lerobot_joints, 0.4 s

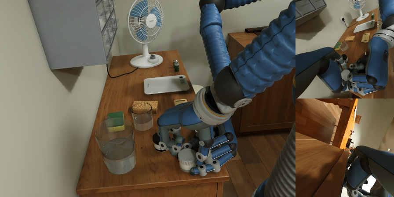R joints 81 10 52 94 131 -38 57, 664 218 17, 88 38 -27, -40 92 0, 23, tips 27 41 198, 28 109 199, 11 72 101, -19 69 90. L joints 123 30 21 104 -3 -2 -64, 674 224 62, 0 0 -100, -68 73 0, 57, tips 26 -33 198, 42 -116 200, 11 -116 200, -18 -65 107. Torso joints 330. Camera 759 775 578, 2 -87 -50, -99 3 -10
{"right_j1.pos": 81.2, "right_j2.pos": 9.8, "right_j3.pos": 52.0, "right_j4.pos": 94.5, "right_j5.pos": 131.4, "right_j6.pos": -37.8, "right_j7.pos": 57.1, "right_grip.pos": 15, "right_thumb_x.pos": 26.8, "right_thumb_y.pos": 41.4, "right_thumb_z.pos": 197.7, "right_index_x.pos": 27.9, "right_index_y.pos": 109.4, "right_index_z.pos": 199.3, "right_middle_x.pos": 10.9, "right_middle_y.pos": 72.1, "right_middle_z.pos": 100.8, "right_ring_x.pos": -18.7, "right_ring_y.pos": 69.2, "right_ring_z.pos": 90.1, "left_j1.pos": 123.0, "left_j2.pos": 29.9, "left_j3.pos": 20.6, "left_j4.pos": 104.5, "left_j5.pos": -2.7, "left_j6.pos": -2.2, "left_j7.pos": -63.5, "left_grip.pos": 37, "left_thumb_x.pos": 26.0, "left_thumb_y.pos": -32.9, "left_thumb_z.pos": 197.9, "left_index_x.pos": 42.0, "left_index_y.pos": -116.0, "left_index_z.pos": 200.0, "left_middle_x.pos": 10.9, "left_middle_y.pos": -116.3, "left_middle_z.pos": 199.9, "left_ring_x.pos": -18.4, "left_ring_y.pos": -64.9, "left_ring_z.pos": 106.5, "t1.pos": 329.7}

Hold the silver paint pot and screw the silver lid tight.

{"right_j1.pos": 81.2, "right_j2.pos": 9.8, "right_j3.pos": 52.1, "right_j4.pos": 94.4, "right_j5.pos": 131.4, "right_j6.pos": -37.8, "right_j7.pos": 57.2, "right_grip.pos": 5, "right_thumb_x.pos": 28.8, "right_thumb_y.pos": 62.0, "right_thumb_z.pos": 193.1, "right_index_x.pos": 31.0, "right_index_y.pos": 87.9, "right_index_z.pos": 193.7, "right_middle_x.pos": 11.0, "right_middle_y.pos": 72.2, "right_middle_z.pos": 100.7, "right_ring_x.pos": -18.7, "right_ring_y.pos": 68.8, "right_ring_z.pos": 90.0, "left_j1.pos": 119.9, "left_j2.pos": 32.6, "left_j3.pos": 24.3, "left_j4.pos": 100.5, "left_j5.pos": -7.3, "left_j6.pos": -10.1, "left_j7.pos": -68.7, "left_grip.pos": 23, "left_thumb_x.pos": 26.9, "left_thumb_y.pos": -42.8, "left_thumb_z.pos": 196.8, "left_index_x.pos": 41.7, "left_index_y.pos": -108.4, "left_index_z.pos": 198.9, "left_middle_x.pos": 11.1, "left_middle_y.pos": -109.1, "left_middle_z.pos": 198.9, "left_ring_x.pos": -18.4, "left_ring_y.pos": -64.9, "left_ring_z.pos": 104.5, "t1.pos": 329.6}
